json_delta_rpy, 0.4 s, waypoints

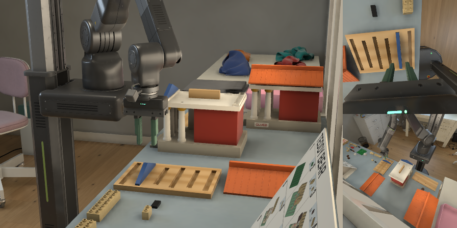R 349 -378 108, 0 1 -100, -100 -2 0, 30. Base. Camera 757 -1552 521, -27 93 -27, 96 27 -1

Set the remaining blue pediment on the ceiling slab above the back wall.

{"arm": {"position": {"x": 1.3, "y": -14.6, "z": -33.9}, "rotation": {"roll": -0.6, "pitch": -0.3, "yaw": 0.0}}}
